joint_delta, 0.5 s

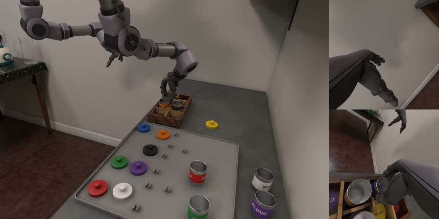R joints 14 -4 67 33 -75 -85, 456 -130 70, 1 0 -100, 19 98 0, 46, tips 14 16 124, 23 76 125, 5 77 125, -12 42 56, -28 39 51. L joints -5 12 95 152 55 -158, 454 349 131, 1 45 -89, -96 -25 -14, 96, tips 15 12 123, 26 -105 124, 5 -106 125, -16 -106 122, -40 -102 103. Torso joints 702. Base. Camera -246 -786 503, 64 61 -47, 71 -70 5

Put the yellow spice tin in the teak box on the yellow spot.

R470503591494459546511t501495500i501506500m500507500r500498507l500499507 B500500500
